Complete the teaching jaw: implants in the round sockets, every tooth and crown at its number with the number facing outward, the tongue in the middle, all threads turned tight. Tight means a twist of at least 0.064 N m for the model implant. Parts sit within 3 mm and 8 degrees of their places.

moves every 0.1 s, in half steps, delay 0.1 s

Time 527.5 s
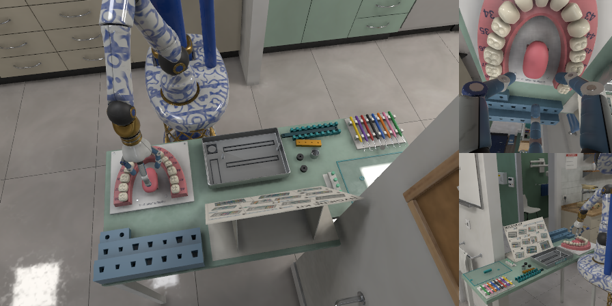C560 R432733364507597476598489484073t500455647i539523647m462522647e432627446

hold
R500500500
R499500503t500498500i502501500m497501500
R497498513502502499500t500492500i507504500m492504500
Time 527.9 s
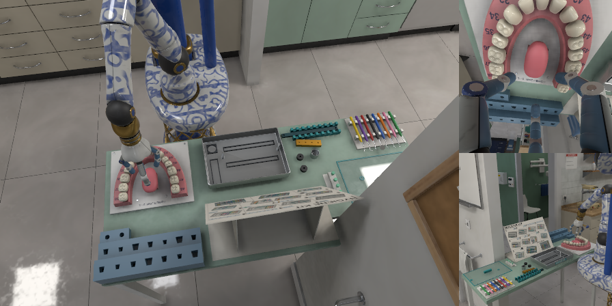C560 R432733364506597476598490484073t500455647i539523647m462522647e432627446

R497494524504504500500t500487500i512507500m488507500
R494490541507504501500t500483500i515508500m485509500
R491486558512506501500t500482500i516509500m484509500
R489482575517510503500t500485500i516509499m484509499
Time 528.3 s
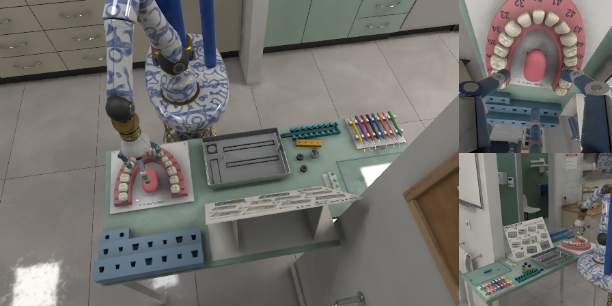C560 R431731371505598480598491480104t500439647i552530647m448530647e439624452

R488480587520514503500t500482499i516509499m484509499
R486478592520516503500t500490500i512507499m488507499
R485478590520514503500t500494501
R489482571517510503500t500496500
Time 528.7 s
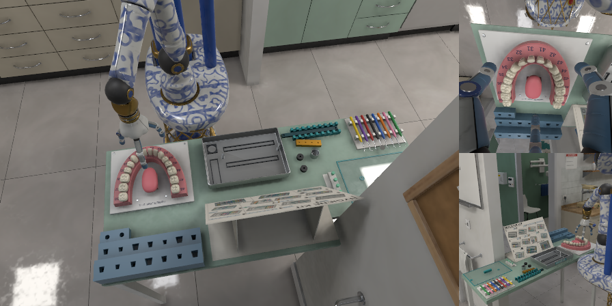C560 R428727390501600493595497469142t500421647i570541646m430540646e457623460

R492488547510506502500t500498500
R496494527507502501500
R498498514
R498498505
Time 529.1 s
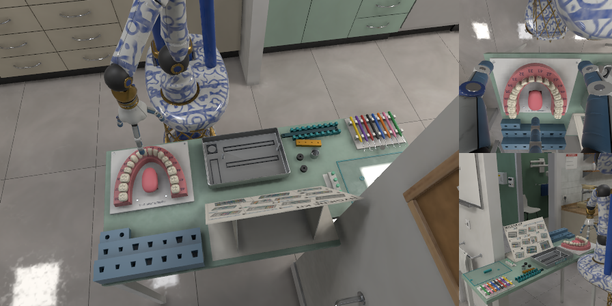C560 R426724400499600499594500466142t500418647i571541646m429541646e462623462

R499498503
R501500502500502500500
R500500500
hold
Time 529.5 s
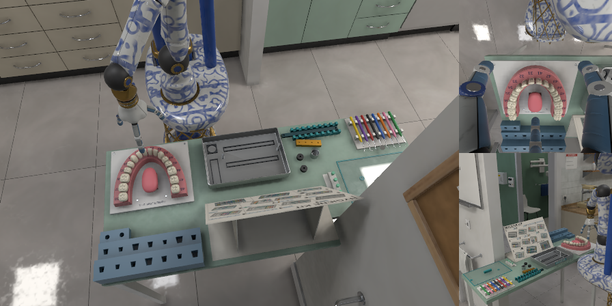C560 R426724400499600499594501465142t500418647i571541646m429541646e463623462

hold
hold
hold
hold
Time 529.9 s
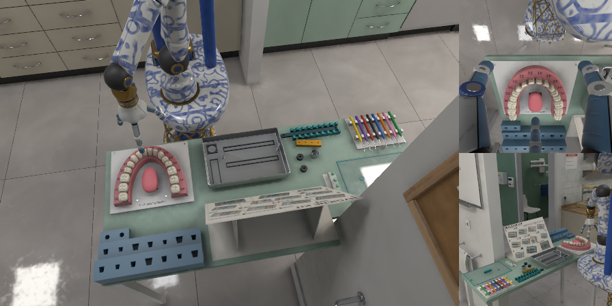C560 R426724400499600499594501465142t500418647i571541646m429541646e463623462

hold
hold
hold
hold
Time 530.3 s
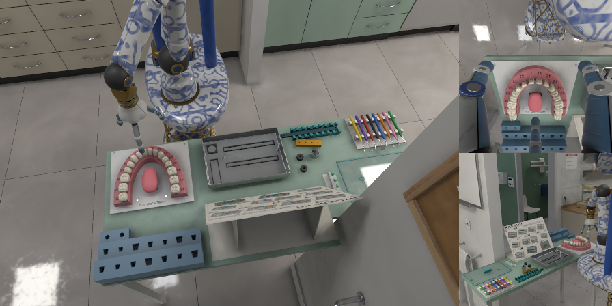C560 R426724400499600499594501465142t500418647i571541646m429541646e463623462

done
